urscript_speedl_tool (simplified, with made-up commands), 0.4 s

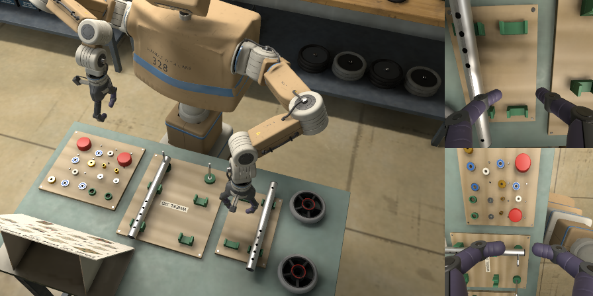R -359 1087 938, 0 100 0, 29 0 96, 32, tips 0 -25 130, 0 24 131. L 67 1255 680, -1 100 0, -96 -1 28, 46, tips 0 31 146, 0 -31 147. Base. Camera 1344, 1 81 59, 100 -1 0

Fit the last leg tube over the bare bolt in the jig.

right: speedl(in_tool([0.000, 0.000, 0.000, 0.00, 0.00, 0.00]), a=5)
right: rq_move(191)
right: set_thumb([0.000, 0.000, 0.000])
right: set_index([0.000, 0.000, 0.000])
left: speedl(in_tool([-0.004, -0.183, 0.005, 0.00, 0.00, 0.00]), a=5)
left: rq_move(163)
left: set_thumb([0.000, 0.000, 0.000])
left: set_index([0.000, 0.000, 0.000])
set_base([0.000, 0.000, 0.000])
